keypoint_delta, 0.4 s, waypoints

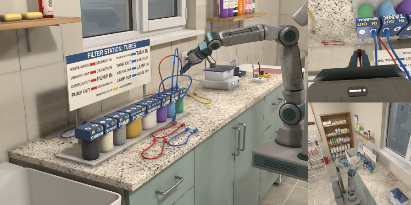R 139 399 2069, -61 70 37, -51 0 -86, 13. Base. Camera 1523, -1 26 96, 100 2 0

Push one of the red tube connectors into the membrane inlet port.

R521440542494499490507499511 B500500500
